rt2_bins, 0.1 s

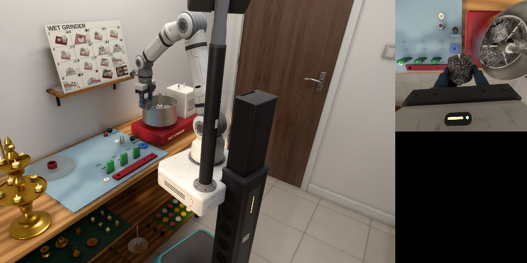R 507 7 1039, 1 -4 -100, 29 -96 4, 53. Base. Camera -656 809 1611, 62 -64 -46, -69 -72 6

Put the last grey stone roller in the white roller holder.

0 129 116 132 130 128 114 155 128 128 128
